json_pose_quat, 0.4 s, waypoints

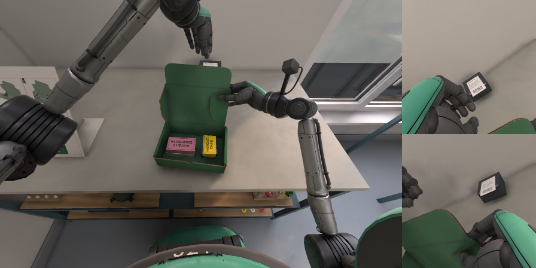R 511 -119 970, 19 92 -34, 96 -25 -13, 2, tips 15 39 123, 21 56 125, 4 56 124, -12 55 121, -28 55 109. L 567 -72 1079, 14 -21 -97, -95 24 -19, 10, tips 17 -40 120, 21 -65 125, 4 -64 124, -13 -63 122, -28 -67 110. Base. Head -6 46. Camera 135 -9 1282, 60 -7 -80, -10 -99 1
{"right": {"position": [0.511, -0.119, 0.970], "rotation": [0.392, -0.668, -0.472, -0.421], "gripper": 0.002, "thumb": [0.015, 0.039, 0.123], "index": [0.021, 0.056, 0.125], "middle": [0.004, 0.056, 0.124], "ring": [-0.012, 0.055, 0.121], "little": [-0.028, 0.055, 0.109]}, "left": {"position": [0.567, -0.072, 1.079], "rotation": [0.008, 0.605, -0.786, 0.126], "gripper": 0.010, "thumb": [0.017, -0.040, 0.120], "index": [0.021, -0.065, 0.125], "middle": [0.004, -0.064, 0.124], "ring": [-0.013, -0.063, 0.122], "little": [-0.028, -0.067, 0.110]}, "base": [0.000, 0.000, 0.000], "head": [-0.105, 0.798]}

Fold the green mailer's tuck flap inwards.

{"right": {"rotation": [0.395, -0.667, -0.474, -0.418], "gripper": 0.001, "thumb": [0.018, 0.065, 0.111], "index": [0.019, 0.037, 0.117], "middle": [0.005, 0.048, 0.122], "ring": [-0.012, 0.053, 0.120], "little": [-0.028, 0.053, 0.109]}, "left": {"position": [0.564, -0.086, 1.051], "rotation": [0.059, 0.606, -0.791, 0.067], "gripper": 0.046, "thumb": [0.015, -0.017, 0.124], "index": [0.021, -0.078, 0.125], "middle": [0.004, -0.078, 0.124], "ring": [-0.012, -0.078, 0.121], "little": [-0.028, -0.080, 0.110]}, "base": [0.000, 0.000, 0.001], "head": [-0.102, 0.798]}
